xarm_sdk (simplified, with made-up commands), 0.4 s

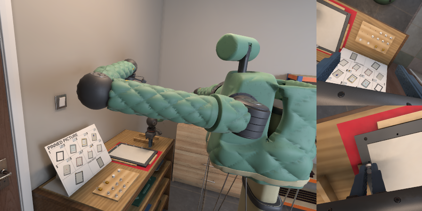R 554 -495 71, 0 0 -100, 20 98 0, 10. L 633 -97 511, 0 0 -100, 0 100 0, 110. Base. Camera 317 983 794, 13 -96 -25, -99 -15 6
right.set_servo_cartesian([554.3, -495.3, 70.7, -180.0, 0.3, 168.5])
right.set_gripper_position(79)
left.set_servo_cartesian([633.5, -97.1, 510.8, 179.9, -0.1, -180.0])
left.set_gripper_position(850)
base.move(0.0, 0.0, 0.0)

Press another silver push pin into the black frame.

right.set_servo_cartesian([553.7, -495.7, 44.8, -180.0, 0.3, 168.5])
right.set_gripper_position(2)
left.set_servo_cartesian([633.7, -97.0, 510.6, 179.9, -0.2, -180.0])
